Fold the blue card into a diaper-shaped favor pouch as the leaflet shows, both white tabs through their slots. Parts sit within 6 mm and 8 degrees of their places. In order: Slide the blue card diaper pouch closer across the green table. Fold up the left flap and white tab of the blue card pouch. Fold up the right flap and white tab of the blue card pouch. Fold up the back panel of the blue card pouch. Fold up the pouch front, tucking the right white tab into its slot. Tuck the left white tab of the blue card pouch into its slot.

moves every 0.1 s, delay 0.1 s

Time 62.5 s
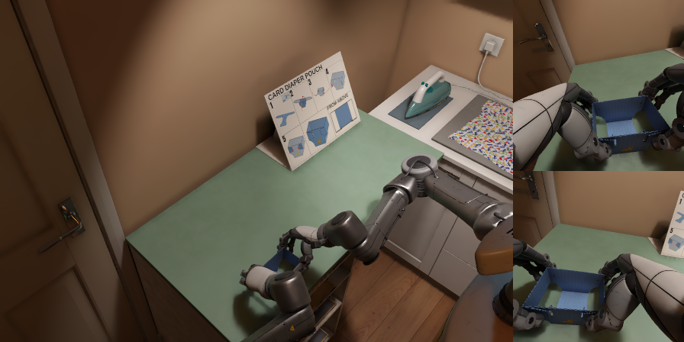C546 R524782431470592473448508585071t511507634i526595635m508594635r489589632e621743479 L508781412523592532587495452072t512492634i525404636m506403635r489406631e471719310

Rt496508500 Lt499490499
Rt496508500 L501499500t499490499i500507500r500501500
Rt496507500 Lt499490499
Rt496507500 Lt499490500
Rt496507500 Lt498490500
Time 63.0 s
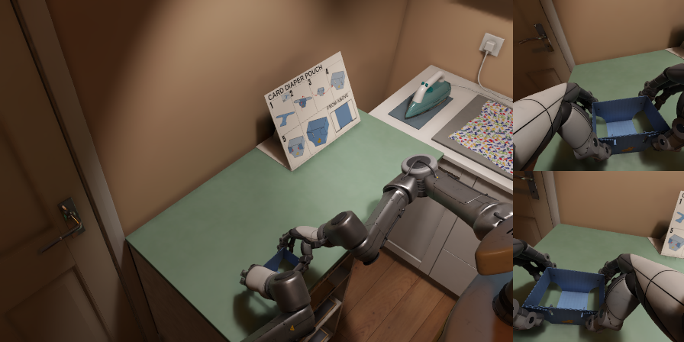C546 R524782431470592473449508585071t511507634i526595635m508594635r489589632e621743479 L508781412522592532588495452071t512491634i525404636m506404635r489408631e471719310

R501500500t496508499 L501501500t498490500
Rt497506500 L501503500t498491500i499506500
Rt499503500i500498500 Lt499497500i500503500m500501500
Rt500499500i500501500m500501500 Lt500501500i500499500m500499500
Rr500501500 Lr500499500
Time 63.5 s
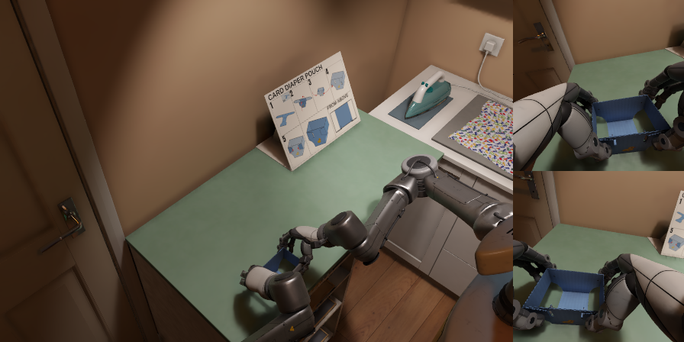C546 R524782431470592473449508585072t511507634i526595635m508594635r489589632e621743479 L508782412523592532587495452072t512492634i525404636m506404635r489408631e472719310

hold
Li500499500m500499500r500498500
Rt500498500i500501500m500502500r500502500 Lt500502500i500498500m500497500r500497500
Rt499495500i500506500m500507500r500506500 Lt499505500i500496500m500495500r500495500
Ri499505500m500507500r500509500 L501498499m500497500
Rt500498500m499504500r500509500 Lt499504500m500499500r500494500
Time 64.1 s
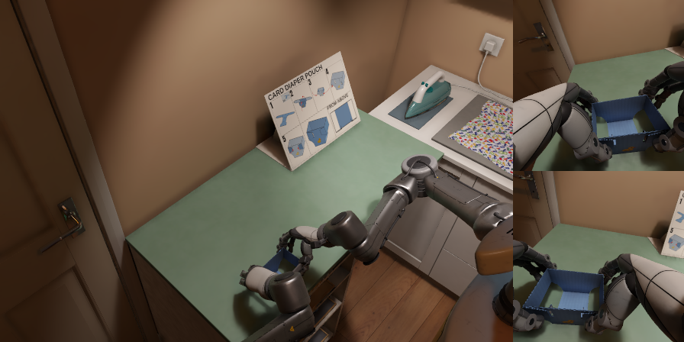C546 R524782431470592473448508585078t511504634i526599635m507598635r489593632e621743479 L508782412523592532587495452079t511495634i525401636m506400635r489405631e471719310

R501498500t500499500 Lt500503500r500494500
R501496500t500497500i499502500m499502500r500505500 L501498500t499504500i500498500m500498500r500494500
R501494499t500499500i500501500m500501500r500502500 L501495500t500502500r500497500
R501487500t499496500i500503500m500504500r500504500 L500487499t499504500i499495500m500495500r500495500
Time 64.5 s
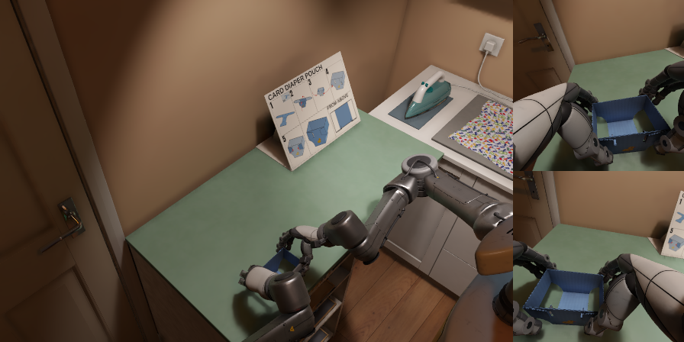C546 R524781431470592473448508585084t510501634i525602635m507602635r489601632e621742479 L508782412523592532587495452085t510499634i525399636m506398635r489398631e471719310

R502478503t499496500i500504500m500504500r500504500 L498478498
R503467507e501477508 L494467497
R504460511e503469510 L490459495
R506458517e509469511 L485458493
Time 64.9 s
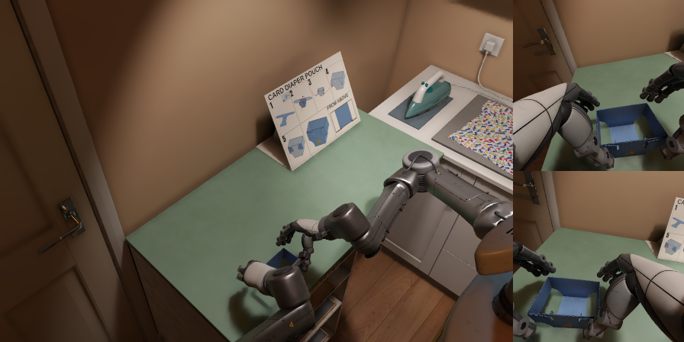C546 R525775432470591473448508585094t510496634i525606635m506606635r489606632e621737481 L507776412522592532587496452094t510504634i525393636m506394635r489393631e471713308

R507462522e515471511 L480462491
R507472521 L481472492
R505481517 L484481493
R504491510 L491490496
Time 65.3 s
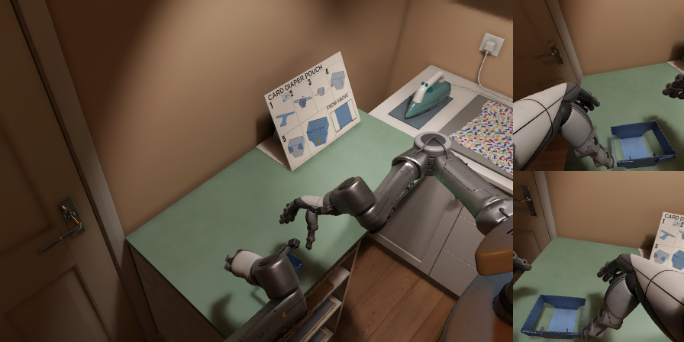C546 R527758440470591473448508585095t510495634i525607635m506606635r489607632e626725485 L499758408523592532587495452095t510504634i524393636m506393635r489392631e472700299

R502496504
L500499500
hold
hold
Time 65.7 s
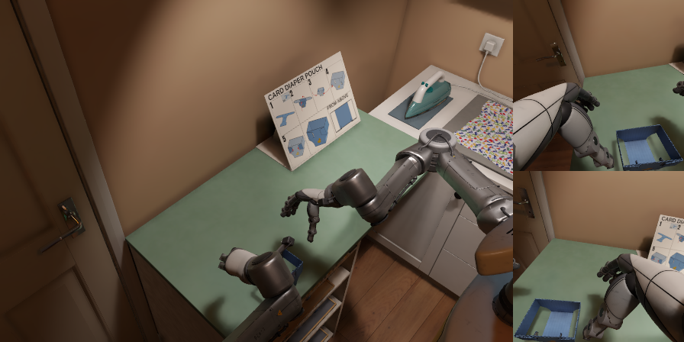C546 R528756443470591473448508585095t510495634i525607635m506606635r489607632e628723486 L496756407523592532587495452095t510504634i524393636m506393635r489392631e473698296

hold
hold
hold
hold
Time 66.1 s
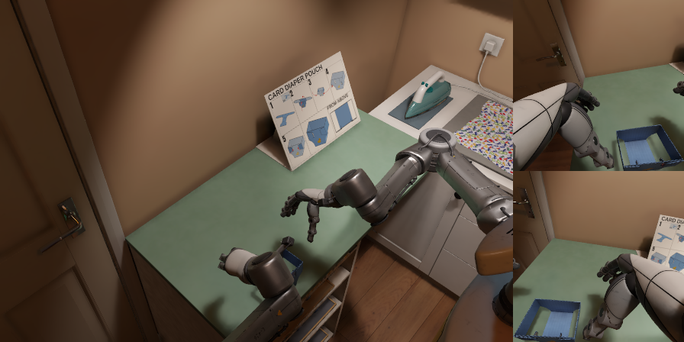C546 R528756443470592473448508585095t510495634i525607635m506606635r489607632e628723486 L496756407522592532587496452095t510504634i524393636m506393635r489392631e473698296

hold
hold
hold
hold
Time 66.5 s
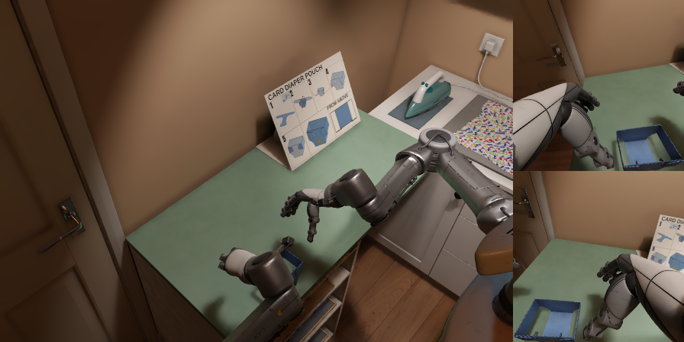C546 R528756443470592473448508585095t510495634i525607635m506606635r489607632e628723486 L496756407522592532587495452095t510504634i524393636m506393635r489392631e473698297

done
